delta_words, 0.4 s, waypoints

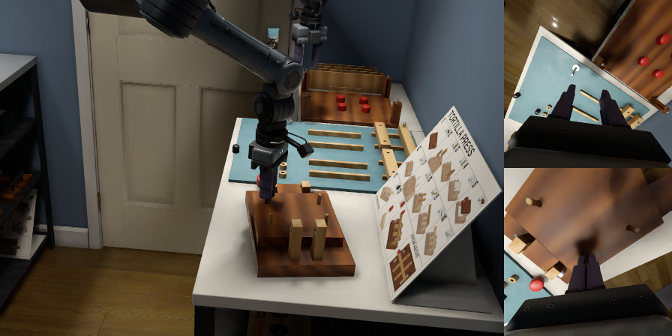R 72 673 1230, 0 100 0, -42 0 -91, 7. L 197 559 1838, 0 100 0, 94 0 34, 46. Base. Camera 759, 2 45 89, 100 -5 0

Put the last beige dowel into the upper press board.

R left 2 down 11 away 1 tipaway 0 close 7 L right 0 B500500500
